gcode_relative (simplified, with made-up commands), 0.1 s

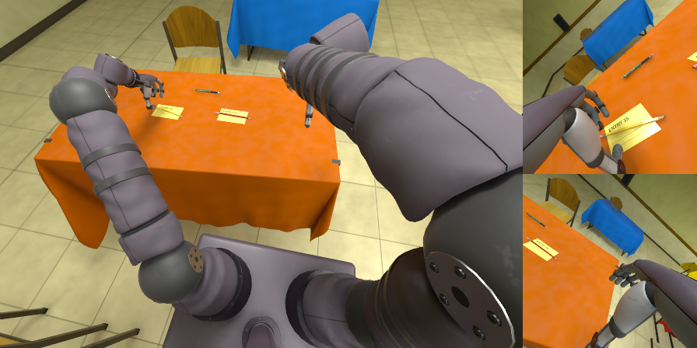R 532 -27 277, 0 0 -100, 100 0 0, 114, tips 15 -24 137, 21 109 141, 4 109 141, -13 110 136, -28 111 118. L 679 589 65, 0 0 -100, -100 0 0, 33, tips 15 -8 126, 15 -76 127, 7 -35 80, -9 -32 70, -22 -32 63. Camera 39 15 697, 51 10 -86, 19 -98 0

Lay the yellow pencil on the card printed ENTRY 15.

T2 G91 G1 X-8.9 Y3.0 Z8.2
